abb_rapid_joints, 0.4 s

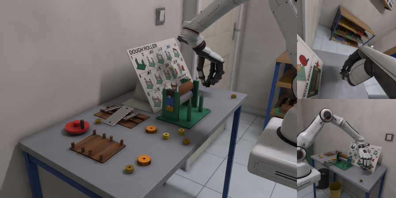R joints 22 30 94 -63 79 96, 549 -337 78, 1 0 -100, -50 -87 -1, 13, tips 22 50 175, 30 85 178, 5 85 178, -18 80 173, -39 82 155. Torso joints 483. Base. Camera 52 881 496, 54 -76 -38, -81 -58 1
MoveAbsJ [21.5,30.2,94.1,-62.5,79.4,95.6], vmax, fine, tool0;
g_MoveTo 13.3;
Set_thumb [21.6,50.0,175.3];
Set_index [30.0,84.6,177.8];
Set_middle [5.3,84.6,177.9];
Set_ring [-17.8,80.0,173.1];
Set_little [-38.9,82.1,154.6];
Set_torso [482.6];
Set_base [0.0,0.0,0.0];

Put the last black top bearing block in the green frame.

MoveAbsJ [13.0,18.0,104.6,-62.9,78.0,91.5], vmax, fine, tool0;
g_MoveTo 0.6;
Set_thumb [23.6,68.9,169.3];
Set_index [29.0,70.6,172.8];
Set_middle [6.3,77.6,174.9];
Set_ring [-17.9,80.7,173.1];
Set_little [-38.9,82.0,154.6];
